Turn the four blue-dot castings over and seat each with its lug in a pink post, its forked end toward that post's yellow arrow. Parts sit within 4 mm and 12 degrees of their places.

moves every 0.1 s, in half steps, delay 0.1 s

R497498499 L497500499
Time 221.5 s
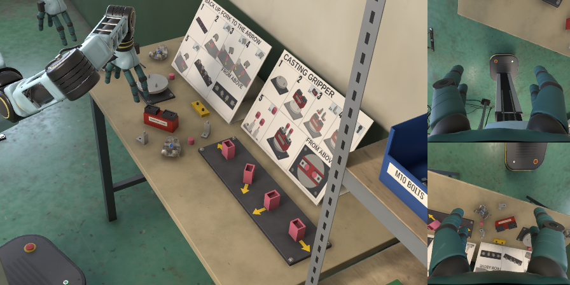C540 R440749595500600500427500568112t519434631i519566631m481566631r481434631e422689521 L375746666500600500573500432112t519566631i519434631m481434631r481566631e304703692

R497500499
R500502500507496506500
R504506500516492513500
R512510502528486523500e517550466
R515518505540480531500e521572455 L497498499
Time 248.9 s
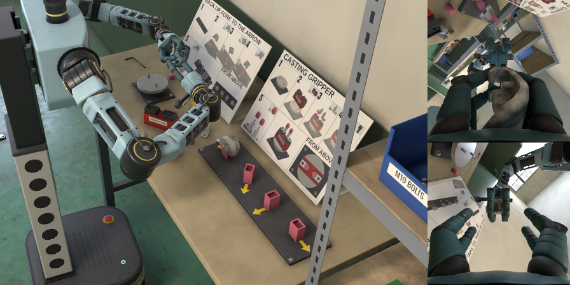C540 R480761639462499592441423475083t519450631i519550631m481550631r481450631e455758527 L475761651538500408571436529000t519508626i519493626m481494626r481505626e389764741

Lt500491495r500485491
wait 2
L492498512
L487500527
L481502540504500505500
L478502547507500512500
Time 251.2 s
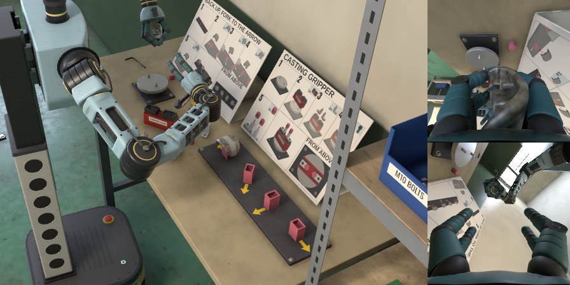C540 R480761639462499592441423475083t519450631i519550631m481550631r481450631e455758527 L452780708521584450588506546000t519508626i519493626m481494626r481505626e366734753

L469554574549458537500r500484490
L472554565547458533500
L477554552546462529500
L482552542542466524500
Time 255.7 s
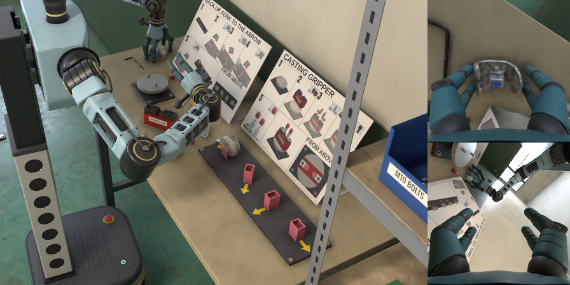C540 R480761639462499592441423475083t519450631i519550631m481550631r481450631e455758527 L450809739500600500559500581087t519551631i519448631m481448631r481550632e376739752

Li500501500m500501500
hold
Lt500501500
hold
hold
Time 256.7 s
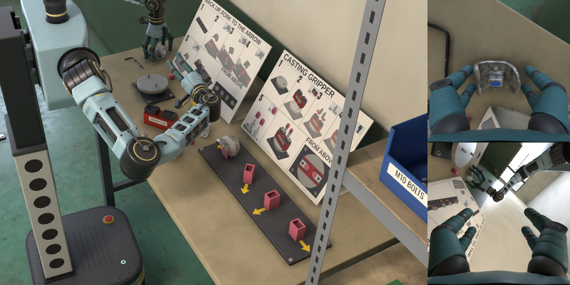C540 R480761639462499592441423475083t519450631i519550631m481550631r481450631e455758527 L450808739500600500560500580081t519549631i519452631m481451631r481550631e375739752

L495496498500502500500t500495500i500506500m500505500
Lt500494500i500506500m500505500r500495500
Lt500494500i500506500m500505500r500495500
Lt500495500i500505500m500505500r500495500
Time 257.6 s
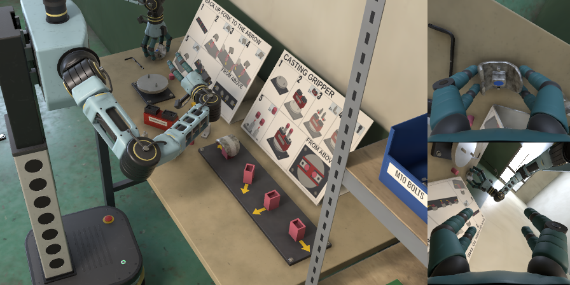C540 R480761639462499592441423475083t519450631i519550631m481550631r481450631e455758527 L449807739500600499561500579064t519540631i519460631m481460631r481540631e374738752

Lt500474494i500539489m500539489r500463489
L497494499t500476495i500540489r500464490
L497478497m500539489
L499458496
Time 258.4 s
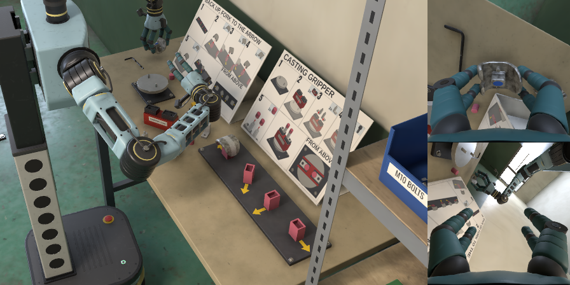C540 R480761639462499592441423475083t519450631i519550631m481550631r481450631e455758527 L449797737502600496563502578060t519537631i519461631m481460631r481537631e373736753

L514414438456540475500
L522418418451546468500
L528422397449546462500
L534426379449546458500e503494501
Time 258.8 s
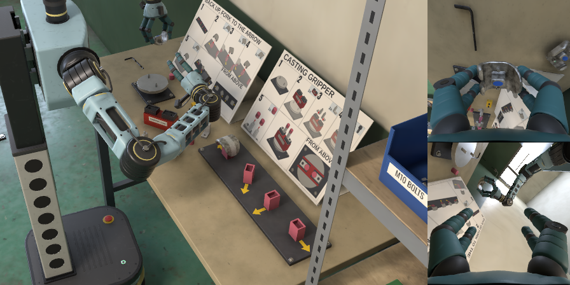C540 R480761639462499592441423475083t519450631i519550631m481550631r481450631e455758527 L452784726512595471579508560060t519537631i519461631m481460631r481537631e370734753

L537432365450542455500e513502499
L539440358451540453500e519508499
L539446353454536449500
L540450351456534449500
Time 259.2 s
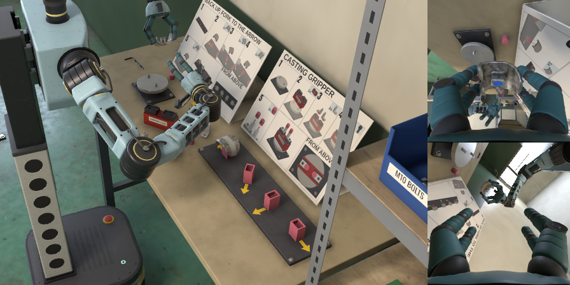C540 R480761639462499592441423475083t519450631i519550631m481550631r481450631e455758527 L459773704523579443593500538060t519537631i519461631m481460631r481537631e371734753

L541454348456530444500
L541460348456528442500
L538466356456524438500
L535472366457522435500
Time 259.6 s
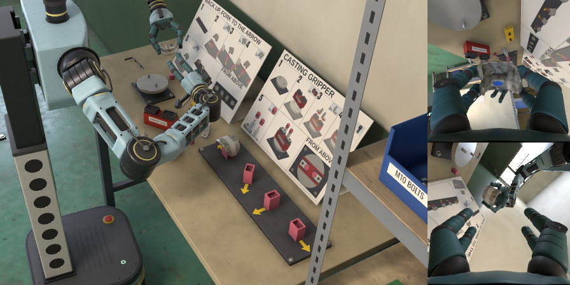C540 R480761639462499592441423475083t519450631i519550631m481550631r481450631e455758527 L466766679531554422595479523060t519537631i519461631m481460631r481537631e377739752

L531476382457518433500
L528482401458514433500
L521488423461508438500
L517494440468502446500
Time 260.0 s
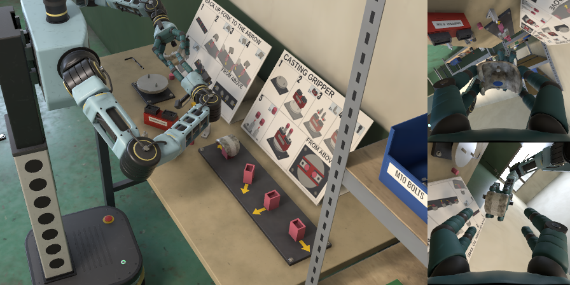C540 R480761639462499592441423475083t519450631i519550631m481550631r481450631e455758527 L472762660535522409584450521060t519537631i519461631m481460631r481537631e385751748

L513496456476500460500
L510498466483498474500
L506498478490500487500
L502498488
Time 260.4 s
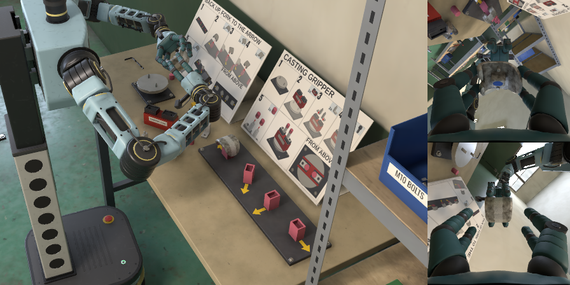C540 R480761639462499592441423475083t519450631i519550631m481550631r481450631e455758527 L475761653537502407572437528060t519537631i519461631m481460631r481537631e387764742

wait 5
L496498500
hold
hold
hold
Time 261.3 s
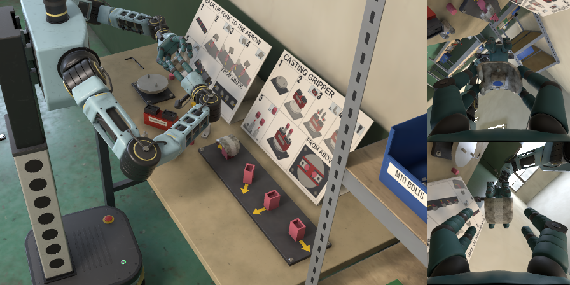C540 R480761639462499592441423475083t519450631i519550631m481550631r481450631e455758527 L475761652537500407571436529060t519537631i519461631m481460631r481537631e387766740

R489498515497500499500t500506500i500495500m500495500r500505500
R482498531
R478498541497500497500t500506500m500495500
R480498542497500499500t500506500i500495500m500495500r500505500 L496498501
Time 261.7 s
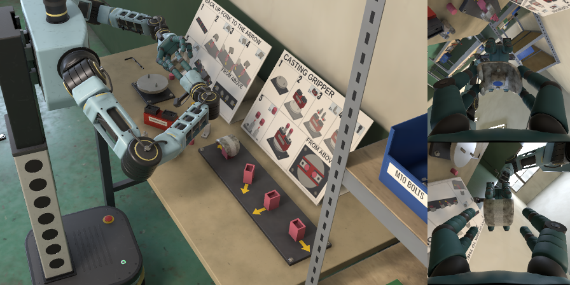C540 R479761642462500592441423476075t519455631i519546631m481546631r481454631e456759528 L475761652537500407571436528060t519537631i519461631m481460631r481537631e387766740

R484498530t500506500i500495500m500495500r500505500
Rt500506500i500495500m500495500r500505500
Rt500505500i500495500m500495500r500505500
Rt500505500i500495500m500495500r500505500
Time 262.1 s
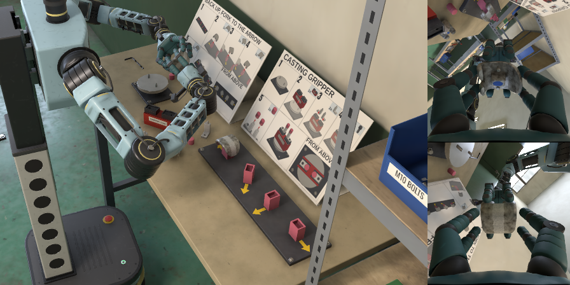C540 R476761647461501592441423476063t519462631i519541631m481541631r481459631e457760531 L475761652537500407571436529060t519537631i519461631m481460631r481537631e387766740

Rt500505500i500495500m500495500r500505500
Rt500500501i500495500m500495500r500505500
Rt500499500i500495500m500495500r500505500
Ri500500499m500495500r500505500
Ri500501500m500495500r500505500
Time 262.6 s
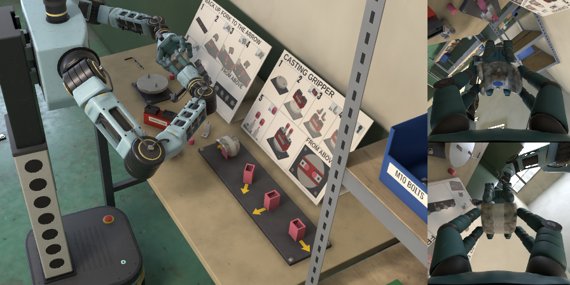C540 R476761647461501592441423476056t519463631i519536631m481535631r481465631e457760531 L475761652537500407571436529060t519537631i519461631m481460631r481537631e387766740

Rt500506499i500492499m500493499r500508499
Rt500515498i500477496m500478495r500522495
Rt500523494i500464489m500465488r500535488
Rt500524494i500463488m500463487r500537487
hold
Ri500463487 Lt500488498i500521497m500521497r500482497
R496498501 L496498501t500501500i500501500m500501500r500501500
L497498503t500502500i500498500m500498500r500502500
Lt500504500i500496500m500496500r500504500
Lt500511500i500491500m500491500r500511500
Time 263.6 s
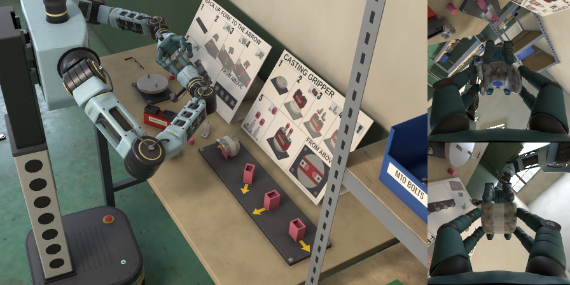C540 R476761647461501592441423476051t519466630i519534631m481533631r481468631e458761531 L475761652537500407571436528065t519539631i519458631m481458631r481539631e387766740

Li500490500m500490500
R500498494 L492500507t500507500i500494500m500494500r500507500
R506498483 L487500522t500502500i500499500m500499500
R513498467497500499500 L479498545503500501500i500502500m500502500
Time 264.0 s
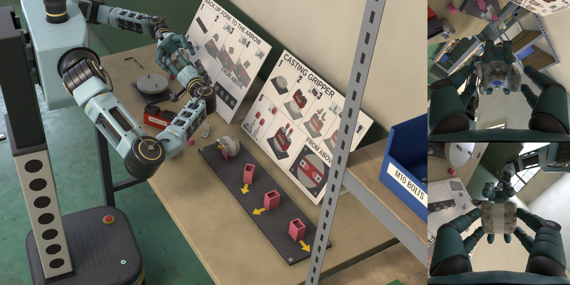C540 R476761647461501592441423476051t519466630i519534631m481533631r481468631e458761531 L474761652537500407571436529083t519549631i519450631m481449631r481548631e387766740

R519496456494500496500 L471498567506500504500
R526498445486500493500 L464498587518500512500
R533498437477500485500 L459496604530500522500
R542498427466498479500 L459496619542498531500
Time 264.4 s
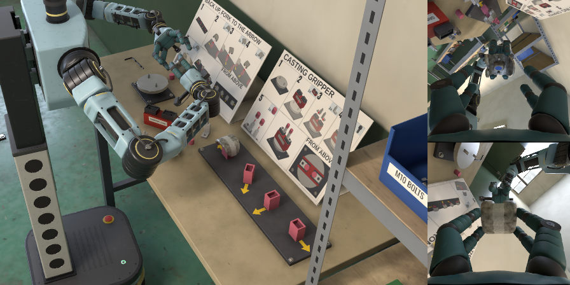C540 R480761640462505592439423479051t519466630i519534631m481533631r481468631e456757527 L471761662537504407573437527082t519549631i519451631m481451631r481548631e380762744

R551500416457498474500 L460496634551496536500
R558502406452498472500 L463498646554496539500
R565504397450498472500 L465500651554494539500
R569506391450498472500 L471502655554492539500
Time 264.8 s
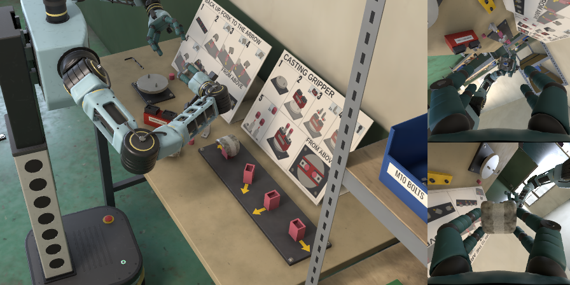C540 R488762628463529588430429494051t519466630i519534631m481533631r481468631e456747523 L464761682535534413583446513082t519549631i519451631m481451631r481548631e371746751

R574510387451496474500 L476504658555490536500
R579512383451496474500 L482506657555490536500
R582514380451496474500 L489512657557488536500
R585518376450496472500 L498516653557488536500
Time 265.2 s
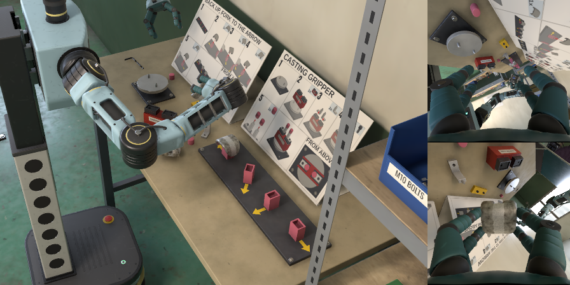C540 R500765609468557576420441510051t519466630i519534631m481533631r481468631e456742522 L460763708529564429592462503082t519549631i519451631m481451631r481548631e369739752

R585522376449494473500 L507522648560486537500e558484499
R583526377446494472500 L518528639563484535500
R582528380444494473500 L529534628565482535500
R575532391444494473500 L539540609566482532500
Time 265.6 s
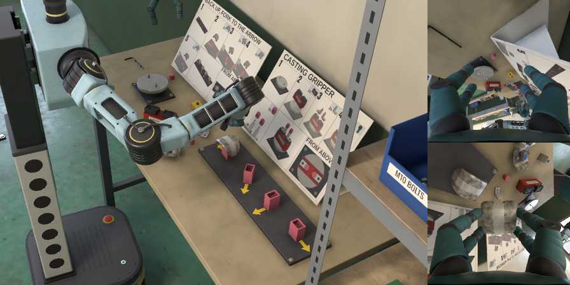C540 R514769589477580556411459522051t519466630i519534631m481533631r481468631e460741524 L461767733518587455598480501082t519549631i519451631m481451631r481548631e377737752

R564534406445494474500 L545546588563482529500
R551536422447494474500 L550552566556486523500
R542538436447492476500 L554560550543488517500
R532540451452492476500 L554568534530492510500
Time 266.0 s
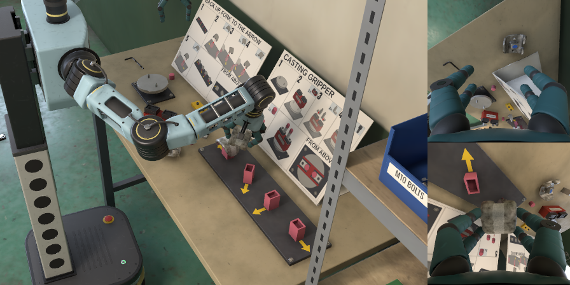C540 R526775572488595529406480528051t519466630i519534631m481533631r481468631e463740527 L468775749505599487600496506082t519549631i519451631m481451631r481548631e390736750

R524544463458494480500 L555576519
R516544476468496485500 L549578509
R507544486 L539576500
R502538493490498495500 L525568497
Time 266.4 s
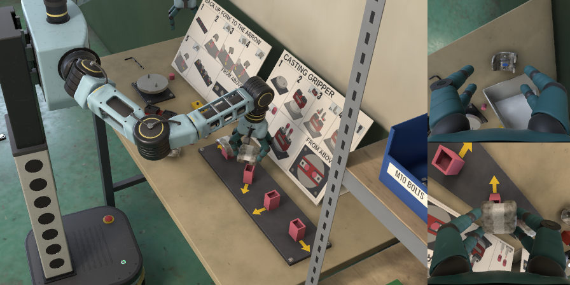C540 R531783564498600505404497527051t519466630i519534631m481533631r481468631e464741528 L477787754500600499600500509082t519549631i519451631m481451631r481548631e401738745

R499532496 L514556497
R497520499 L506542498
hold
hold
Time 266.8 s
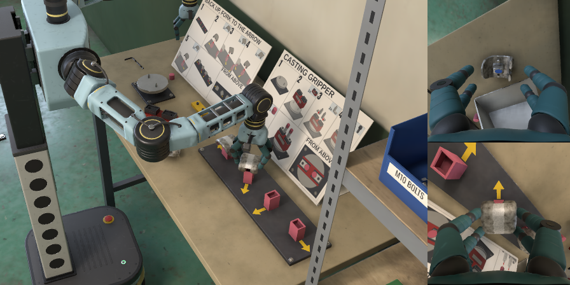C540 R532789563500600501404500526051t519466630i519534631m481533631r481468631e464742528 L481797754500600500600500509082t519549631i519451631m481451631r481548631e404742743

hold
hold
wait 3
R496494501
R496492501
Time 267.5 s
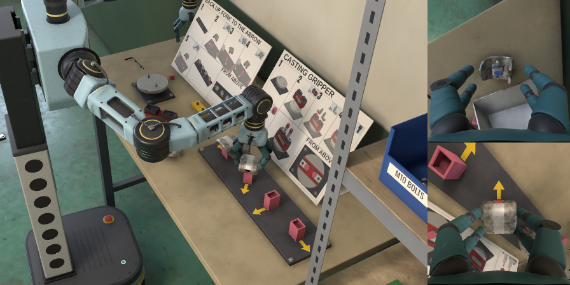C540 R532790563500600501404500526051t519466630i519534631m481533631r481468631e464742528 L481798753501600500600499509082t519549631i519451631m481451631r481548631e404742742

hold
R496494501
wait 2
R496498501 L496502501
R496504501 L496506500
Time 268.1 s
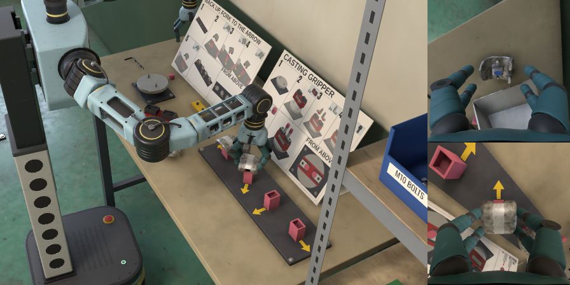C540 R532790563500600501404500526051t519466630i519534631m481533631r481468631e464742528 L481798754501600500600499509082t519549631i519451631m481451631r481548631e404742742

R496508500 L496510500
R496510500 L496514500
R497510499 L496514500
R497510499 L494514500
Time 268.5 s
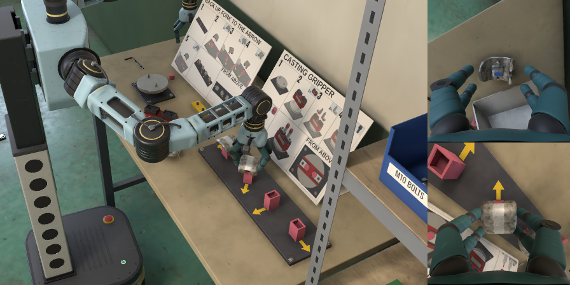C540 R532791563500600501404500526051t519466630i519534631m481533631r481468631e463743528 L481800753500600500600500509082t519549631i519451631m481451631r481548631e404743742

R497510499500502500500 L494514500
R496510500 L494514500
R496508501 L496514500
R496508501 L496514501
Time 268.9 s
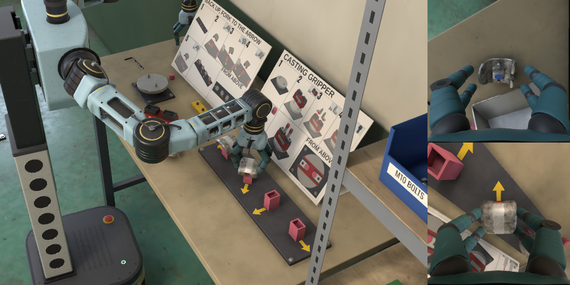C540 R532793563500600501404500527051t519466630i519534631m481533631r481468631e463743528 L481802753501600500600499509082t519549631i519451631m481451631r481548631e404744742

R496506501 L498514501
R496506501 L498514501
R496506500 L497514499
L497510499
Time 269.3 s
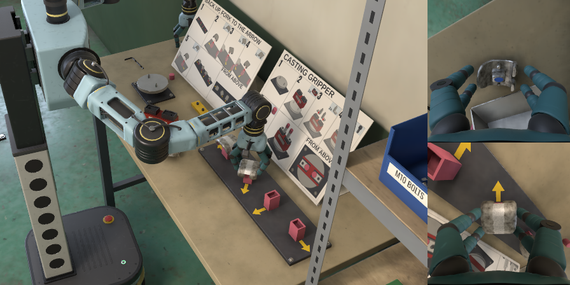C540 R532795563500600501404500527051t519466630i519534631m481533631r481468631e463744528 L481805753500600500600500509082t519549631i519451631m481451631r481548631e404745742

R497506499 L498506501
hold
R498506501 L497500499501500502500
hold
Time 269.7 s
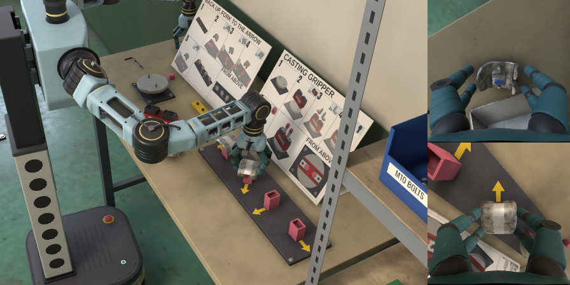C540 R532795563500600501404500527051t519466630i519534631m481533631r481468631e463744528 L480806754501600500600499509082t519549631i519451631m481451631r481548631e404745742

hold
R497502499t500516497i500473493m500473493r500526493 L499500498500498500500t500494500i500505500m500505500r500494500
R497500499t500505500i500492499m500492499r500508499 L501502497
R497496499t500499500i500501500m500501500r500499500 Lt500494500m500505500r500494500
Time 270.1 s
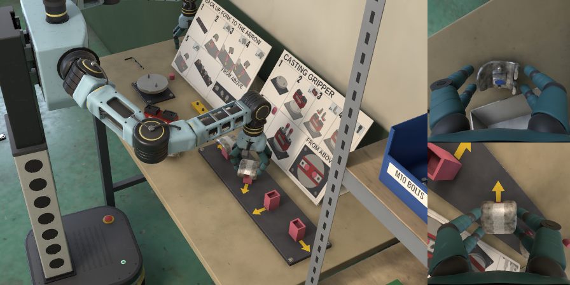C540 R532795563500600501404500527052t519466630i519534631m481533631r481468631e463744528 L480806754500600500600500509080t519548631i519452631m481452631r481548631e405745742

R498494501t500497500i500503500m500503500r500497500 L499502498500498500500t500494500i500505500m500505500r500494500
Rt500495500i500505500m500505500r500494500 Lt500494500i500505500m500505500r500494500
Rt500484500i500516500m500516500r500482500 Lt500494500i500505500m500505500r500494500
Rt500486501r500485500 Lt500500501i500505500m500501500r500499500
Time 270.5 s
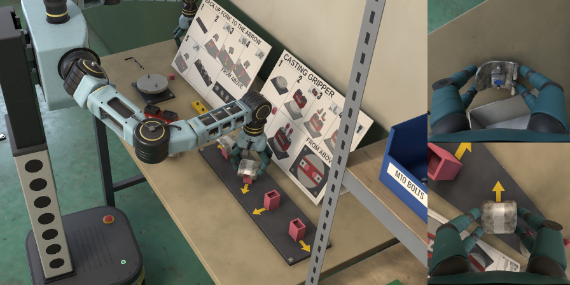C540 R532795563500600501404500527058t519463630i519537631m481536631r481464631e463744528 L481807753500600500599500510066t519540631i519458631m481458631r481541631e405745741

Rt500491500i500509500m500510500r500490500 Lt500491500i500513499m500514499r500486499
Lt500481497i500528495m500528495r500472495
Lt500473494i500538490m500539490r500461489
Rt499501500 Lm500537490
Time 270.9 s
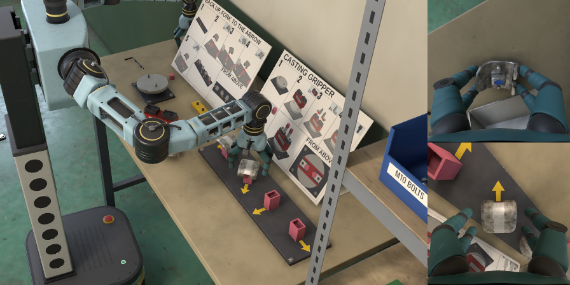C540 R532794563500600501404500527084t519450631i519550631m481549631r481451631e463744528 L481807753500600500599500510062t519539631i519461631m481460631r481539631e405745741

L497496499
R496492500 L496480500
R496484500 L494462500
R496472500 L488438503
R494462502502498499500 L479418502
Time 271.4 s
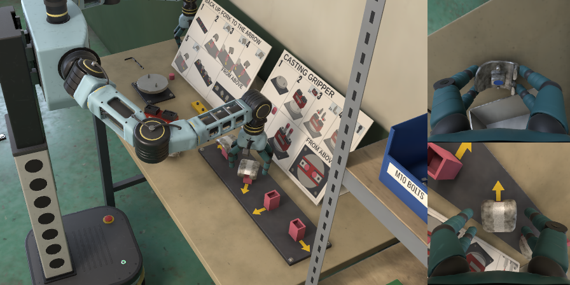C540 R532794563500600501404500527083t518451631i519550631m481549631r481451631e463743528 L481805753500600500599500510061t519538631i519461631m481461631r481538631e404745742

R490454508508494503500 L466406501
R486450514515486505500 L456400498
R480450521527478509500 L449402490496496500500
R475452529537472511500 L447408480490492497500
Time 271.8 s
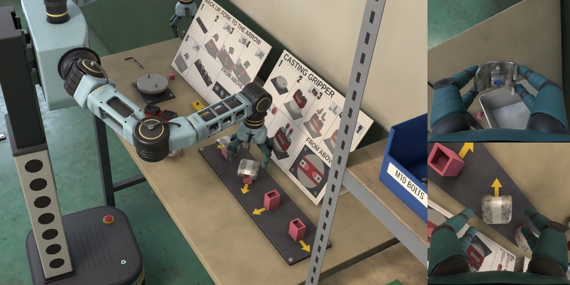C540 R531787565499600504403498524083t518451631i519550631m481549631r481451631e463742528 L476791754500600500599500510061t519538631i519461631m481461631r481538631e400740745

R468454538543468511500 L446418466479482495500
R461456548547466510500 L447426454468474491500
R454458557549464509500 L451434440458466491500
R447460566552464505500 L454440428451460491500
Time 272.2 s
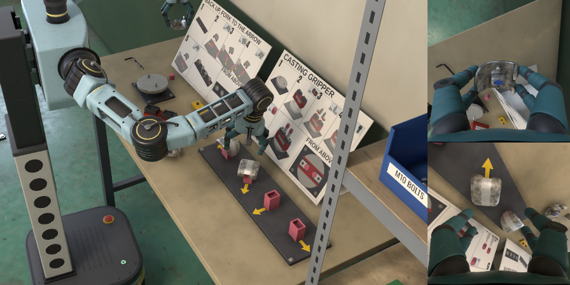C540 R525779572489596527401488503083t518451631i519550631m481549631r481451631e462741526 L468777748505599489598498521061t519538631i519461631m481461631r481538631e388737750

R439460575553466505500 L461446412446458493500
R436462583555468502500 L468452397444456494500
R430466590554470500500e480498482 L477458382441458497500
R428468595556470500500e481500484 L484464373440460500500
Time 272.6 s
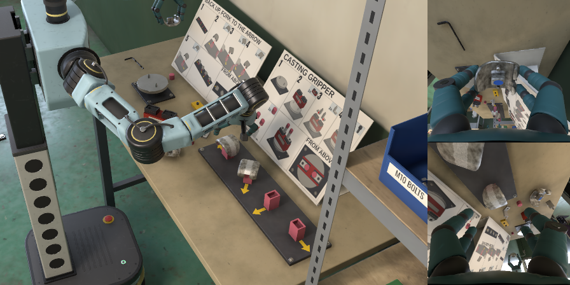C540 R517773583481586548402488483083t518451631i519550631m481549631r481451631e460741524 L462769735514593467591501541061t519538631i519461631m481461631r481538631e380737752

R426470596555472498500e484502487 L490470366439462503500
R428472595554474496500e485504489 L498476363439466505500
R430474594556478495500 L503480361438468507500
R430476594555480493500 L509484359439470509500
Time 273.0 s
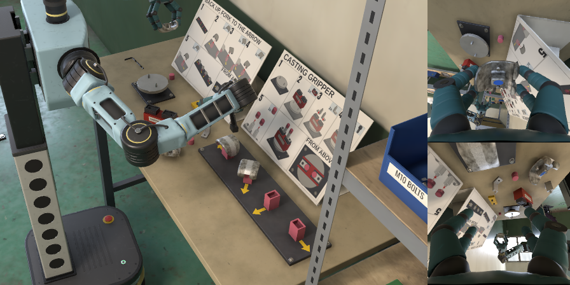C540 R506768599473569567407497465083t518451631i519550631m481549631r481451631e457741522 L461764713524579443580517557061t519538631i519461631m481461631r481538631e374738752

R433480591557482492500 L513486359438472512500e501522497
R434482588557482491500 L518488360437474514500e514522497
R439486584558484488500 L521492363435476515500e525534492
R442488581559486487500 L525494368434478517500e532548488
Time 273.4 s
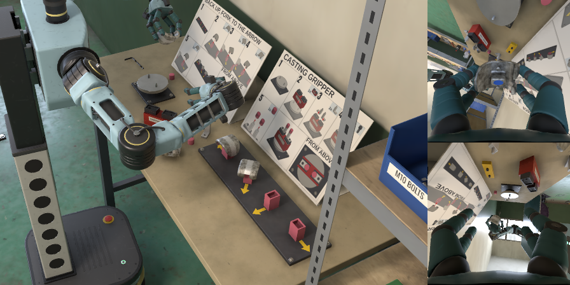C540 R493763617466544583412517455083t518451631i519550631m481549631r481451631e455744521 L464762687531555423567545559061t519538631i519461631m481461631r481538631e375742752

R448490574561490487500 L526498376432480518500e538554483
R452492568559492487500 L528498386432484518500e541564478
R459494559555496487500 L527500399433486520500
R466496550547498488500 L526500414437490520500
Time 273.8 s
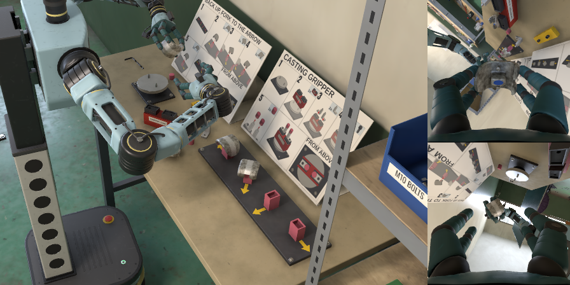C540 R486761628463521590417535457083t518451631i519550631m481549631r481451631e454749522 L469761669535531412557567546061t519538631i519461631m481461631r481538631e380749750

R472498543535500491500 L522502429446492517500
R476498537526500494500 L520502441458496512500
R480500531 L515500456471496509500
R484498526 L512500465483498505500
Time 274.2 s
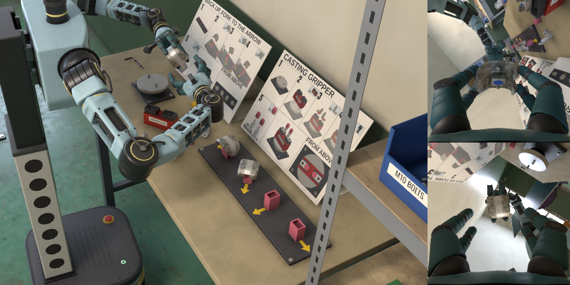C540 R482761636462503592420549466083t518451631i519550631m481549631r481451631e454757525 L473761656537506407548584525061t519538631i519461631m481461631r481538631e385760744

R488498518
R493498509
L499498496
hold
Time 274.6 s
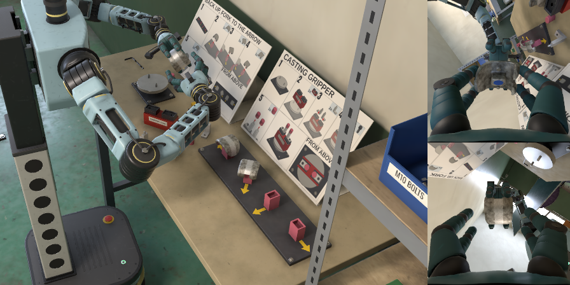C540 R480760639462500593420550467083t518451631i519550631m481549631r481451631e454760527 L475761652538500407546587519061t519538631i519461631m481461631r481538631e388764742

hold
hold
R497500499
R497502499
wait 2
